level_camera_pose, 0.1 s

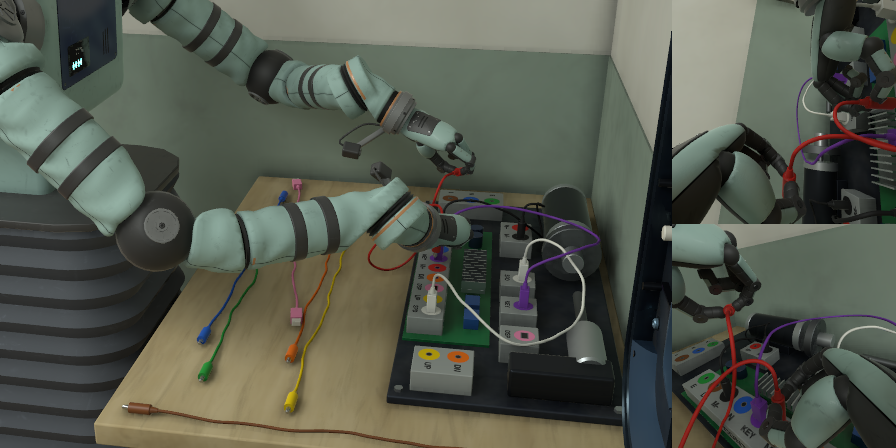R 152 565 1230, -8 66 75, 99 0 10, 3, tips 17 27 91, 16 46 92, 5 38 52. L 191 487 1303, 58 78 23, -66 28 70, 3, tips 15 -27 91, 15 -47 93, 6 -38 52. Base. Camera 1484, 0 40 92, 100 -1 0
R538641557492566575599500510003t500500500i500500500m500500500 L548622576558578523434528570003t500500500i500500500m500500500 B500500500

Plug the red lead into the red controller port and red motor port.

R538641557492566574599500510000t499514492i503488492 L548622576558578523434528570000t503480488i504517487
